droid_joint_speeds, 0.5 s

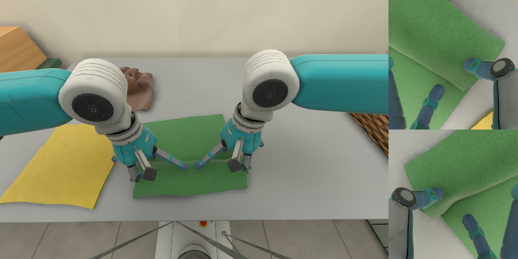R joints 41 28 -73 101 53 -82 56, 302 -95 59, -11 5 -99, 93 37 -8, 37, tips 0 -25 123, 92 0 112, 0 25 123, -95 0 109. L joints 33 31 -69 107 47 -85 66, 281 114 58, -9 -7 -99, -98 16 8, 36, tips 0 25 123, 94 0 110, 0 -24 123, -92 0 112. Torso joints 591. Base. Head 0 54. Camera 149 0 395, 58 0 -81, 0 -100 0

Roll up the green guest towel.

[-0.19, 0.16, -0.20, 0.52, -0.66, 0.07, 0.24, 0.64, 0.000, -0.006, 0.000, 0.000, 0.000, -0.001, 0.000, 0.006, 0.000, 0.000, 0.000, 0.000, -0.13, 0.10, -0.28, 0.43, -0.67, 0.02, 0.23, 0.67, 0.000, 0.005, 0.000, 0.000, 0.000, 0.000, 0.000, -0.007, 0.000, 0.000, 0.000, 0.000, -0.002, 0.000, 0.000, 0.000, 0.00, 0.00]
